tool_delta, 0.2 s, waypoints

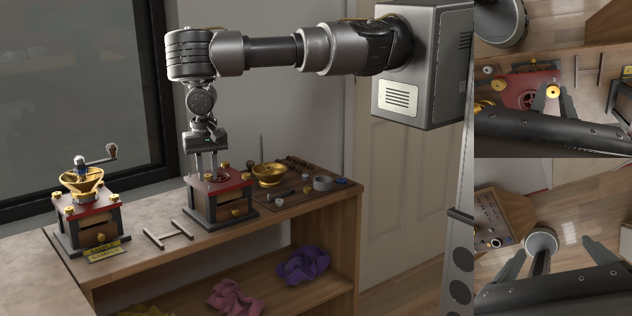R 531 306 1769, 0 100 0, 85 0 52, 110. L -105 524 1299, 0 100 0, -97 0 -23, 24. Base. Camera 674, -2 35 94, 100 5 0

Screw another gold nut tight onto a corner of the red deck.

R500500500 L507500502500500500476 B500500500
